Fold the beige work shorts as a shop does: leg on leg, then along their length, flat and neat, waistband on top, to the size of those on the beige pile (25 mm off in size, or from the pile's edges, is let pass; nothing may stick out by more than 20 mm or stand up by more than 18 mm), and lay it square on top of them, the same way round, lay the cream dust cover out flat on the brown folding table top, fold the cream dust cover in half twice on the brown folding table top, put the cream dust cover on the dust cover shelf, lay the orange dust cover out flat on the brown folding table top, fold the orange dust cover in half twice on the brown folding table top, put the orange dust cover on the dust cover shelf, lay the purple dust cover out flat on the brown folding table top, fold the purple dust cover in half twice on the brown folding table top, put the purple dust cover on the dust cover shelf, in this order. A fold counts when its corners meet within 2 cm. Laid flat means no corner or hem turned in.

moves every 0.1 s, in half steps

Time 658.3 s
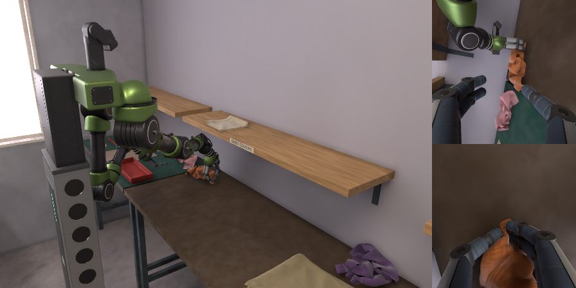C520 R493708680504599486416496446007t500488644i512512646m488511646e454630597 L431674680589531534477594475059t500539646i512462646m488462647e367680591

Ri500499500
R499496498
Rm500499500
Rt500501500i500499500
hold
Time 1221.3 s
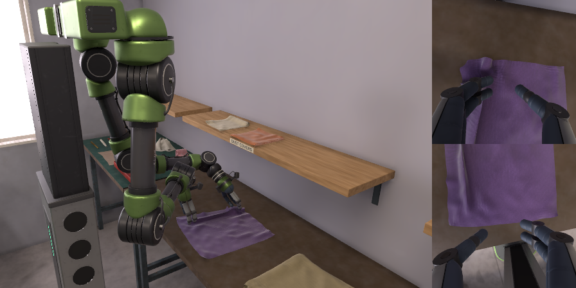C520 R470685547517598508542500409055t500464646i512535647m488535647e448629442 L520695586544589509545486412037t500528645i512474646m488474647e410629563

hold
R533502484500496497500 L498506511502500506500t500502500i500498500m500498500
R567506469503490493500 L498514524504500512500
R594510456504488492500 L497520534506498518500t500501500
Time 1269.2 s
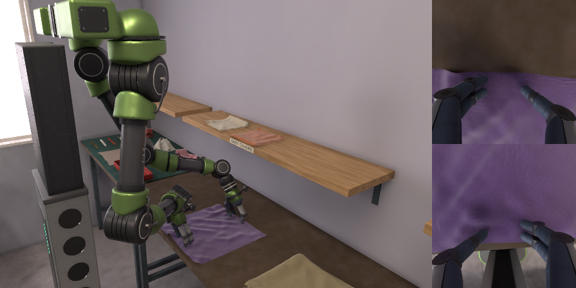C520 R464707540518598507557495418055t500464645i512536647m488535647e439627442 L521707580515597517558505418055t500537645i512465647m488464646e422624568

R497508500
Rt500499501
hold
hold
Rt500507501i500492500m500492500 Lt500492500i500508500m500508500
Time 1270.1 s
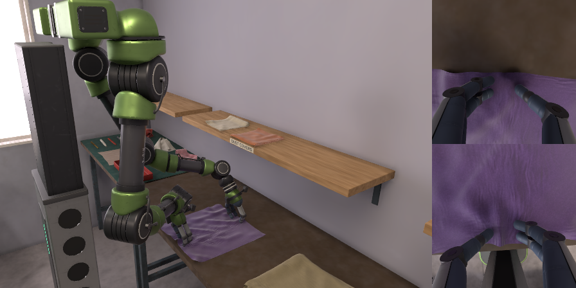C520 R464708540518598508557496418033t500475646i512523647m488527647e439627442 L521708580516597516558504418031t500526645i512477647m488477647e423624568

Rt500509500i500492500 Lt500488500i500511500m500511500
Rt500504499i500497499m500494499 Lt500495500i500505500m500505500
Rt500506497i500496498m500489498 Lt500495500i500504500m500501500
Rt500507497i500495498m500487498 Lt500497499i500503499m500504499
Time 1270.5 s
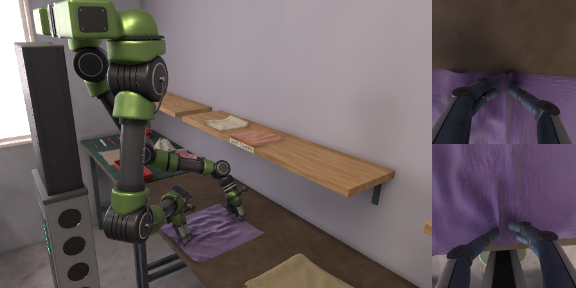C520 R464708540518598507558495418021t500484645i512515646m488527647e440627442 L521708580515597517558505418014t500516645i512486647m488483647e423624568

Lt500494498i500505498m500506498
Lt500493497i500506498m500509498
Rm500493499
Rt500502500i500498500
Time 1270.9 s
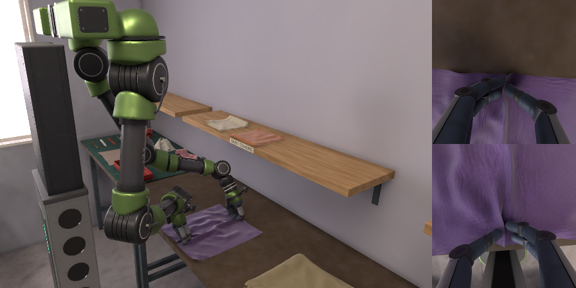C520 R464708540518598507558495418009t500489643i512511645m488519645e440628442 L521708580515597517557505418001t500509643i512492645m488489645e423624568

Lt500498499i500502499m500504499
Rm500495500
Rt500501500i500498500m500495500 Lt500498500
Rt500502500m500494500 Li500502500m500502500
Rm500494499
Ri500498499
Rt500502499i500497499m500494499 Lt500499500i500501500m500501500
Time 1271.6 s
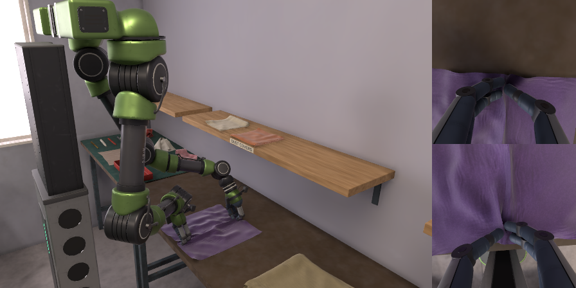C520 R464708540518598507558495418005t500491643i512509645m488516645e440627442 L521708580515597517558505418000t500508643i512492645m488490645e423624568

Rt500502499 Lt500501501m500500501
Lt500502501i500500501m500499501
hold
Li500499500
Lt500501501
R497500500t500502500 L499500498i500499500
L499498498
Rm500496499 Lt500501500m500498501
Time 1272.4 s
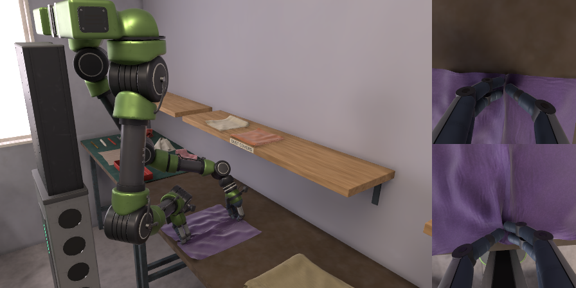C520 R464708540518598507557495418002t500492643i512508645m488513645e440627442 L521708580515597517558505418003t500511645i512492646m488490645e423624568

Rt500502499i500497499 Lm500499501
Rt500500501i500499500m500499500
Rt500498501i500501500m500502501
Ri500501501 Lt500502500i500497500m500497501
Rt500498501m500501501
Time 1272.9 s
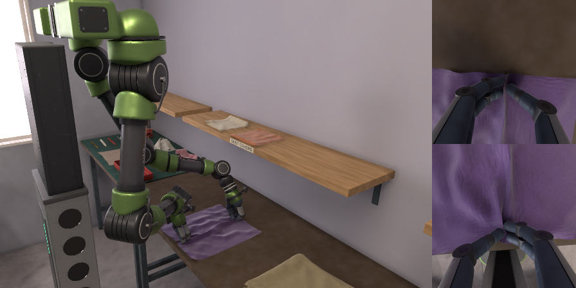C520 R464708540518598507557495418002t500491644i512509645m488512645e440627442 L521708580515597517558505418005t500512645i512490646m488490646e423624568

Rt500501500i500498500m500499500 Lt500496501i500504501m500503501
Rt500502499i500497499 Lt500496501i500504501
Rt500503499i500497499m500498500 Lt500495500i500505500
Lt500494500i500506500m500505500
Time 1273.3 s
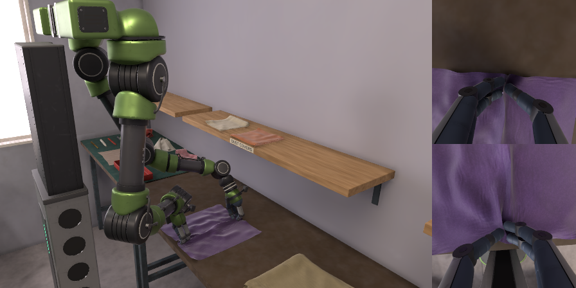C520 R464708540518598507557495418000t500492643i512508645m488511645e440627442 L521707580515597517558505418000t500509646i512493647m488491647e423624568

Lt500494500i500506500m500506500
Rt500503499i500497499m500497499 Lt500495499i500507499
R499498498i500496499 L499500498t500498498m500508499
R499488498t500502499i500497499m500498499 L496492498t500494497m500504498
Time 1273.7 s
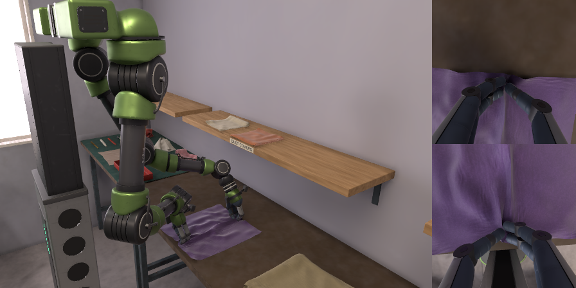C520 R464708540518598507557495418000t500493643i512507645m488509645e440627442 L521707580515597517558505418000t500510647i512495649m488493648e423624568

R496478498m500499500 L495482496t500488495i500509496m500508496
R495470496 L494472495t500482493i500513494m500510495
R493466497 L493464493t500484494i500512495m500510496
R492464496 L491464491t500488495i500510496m500507497
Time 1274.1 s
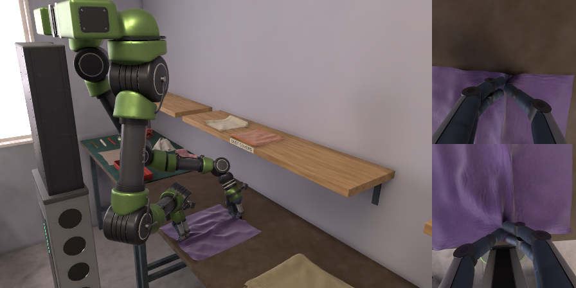C520 R463703539518598507557496418000t500493643i512506645m488509645e439627441 L520703579515597517558505418000t500509647i512494649m488493648e420625567

R495468496 L493466493
R496478498
R499488498
hold
